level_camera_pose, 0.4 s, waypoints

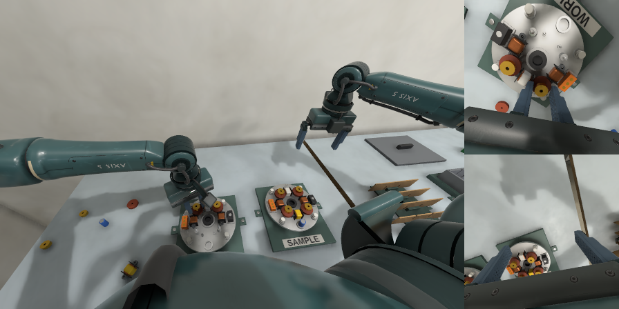R 280 324 397, -1 100 0, 100 1 -1, 110. L -108 423 234, 0 100 0, -86 0 -52, 29. Base. Camera 1300, 0 68 74, 100 0 0
R570581349499600500600501499110 L473606309500600500414500448029 B500500500

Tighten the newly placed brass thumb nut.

R570581349499600500600501500110 L473605309500600500436500424017
